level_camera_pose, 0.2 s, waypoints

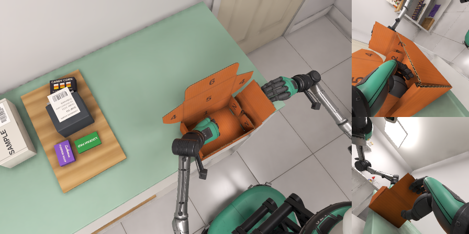R 333 867 383, -88 34 -33, -25 -93 -27, 64, tips 15 7 124, 21 86 126, 4 86 125, -12 87 122, -28 88 109. L 123 943 287, -12 94 33, -90 4 -43, 25, tips 16 -27 124, 21 -67 125, 5 -67 125, -13 -68 122, -27 -70 109. Base. Camera 962, 2 94 35, 100 -2 0
R583717346412534467475407473064t500500500i500500500m500500500r500500500l500500500 L531736322488594533410504457025t500500500i500500500m500500500r500500500l500500500 B500500500

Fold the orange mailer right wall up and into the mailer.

R576715343413535466476408469047t501516499i500492500m500495500r500498500l500499500 L531740322488594531410503457037t501504501i503485502
